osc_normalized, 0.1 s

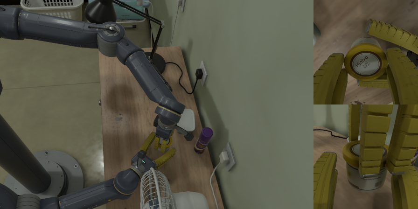R 744 102 64, 47 88 -3, 88 -47 0, 86. L 743 98 99, 0 0 -100, -21 -98 0, 63. Camera 749 -390 1093, -6 55 -84, 98 21 7

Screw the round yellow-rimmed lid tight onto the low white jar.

[0.000, 0.000, 0.000, 0.000, 0.000, 0.000, 0.16, 0.000, 0.000, 0.000, 0.000, 0.000, 0.000, 0.03]
